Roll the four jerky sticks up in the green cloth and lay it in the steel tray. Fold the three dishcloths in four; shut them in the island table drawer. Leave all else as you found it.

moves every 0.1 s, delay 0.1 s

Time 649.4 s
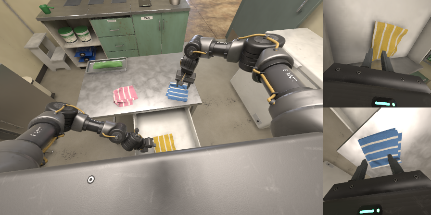C561 R535649373499600510403497525059e583560335 L485691285543590507589456514028e398600298 E493560

L491469503499500507500e508472523
L491469503499500507500e511471523
L489470504499501507505e513469523
L486473508499500507500
L484475513500500507503
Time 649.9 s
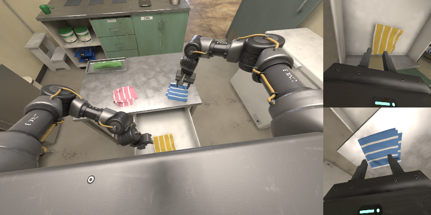C561 R535649373499600510403497525059e582560335 L479676287533594505593467514033e402586308 E493560

L480476520501500508500
L476476526501500508503
L474477531501499507500
L472479535501499507503
L471480538501500508500
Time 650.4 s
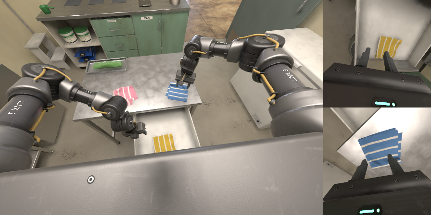C561 R535649373499600510403497525059e582560335 L467664301521598508597479514042e400568314 E493560

L471481539501500508503e493466503
L473483539501500507500e493467502
L474485538501500506500
L477487536501500505500
L478488535501499504503
